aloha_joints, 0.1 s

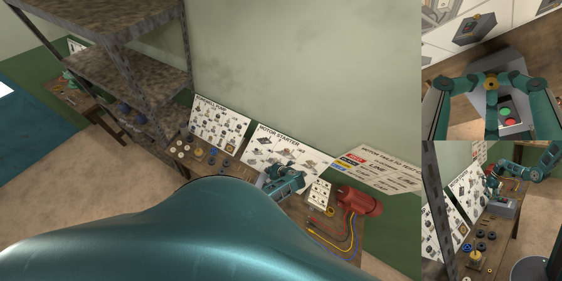R joints 52 17 73 37 -75 110, 389 -296 101, 0 1 -100, -97 -23 0, 20, tips 0 -19 151, 16 9 151, -15 9 151. Torso joints 827. Base. Camera 96 11 926, 51 9 -85, 17 -99 0
[0.914, 0.297, 1.279, 0.651, -1.313, 1.912, 0.13, 0.000, -0.019, 0.151, 0.016, 0.009, 0.151, -0.015, 0.009, 0.151, 0.827, 0.000, 0.000, 0.000]

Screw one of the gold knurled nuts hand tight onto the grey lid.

[0.856, 0.204, 1.410, 0.437, -1.056, 2.420, 0.03, 0.000, -0.012, 0.148, 0.006, 0.002, 0.146, -0.006, 0.001, 0.146, 0.827, 0.000, 0.000, 0.000]
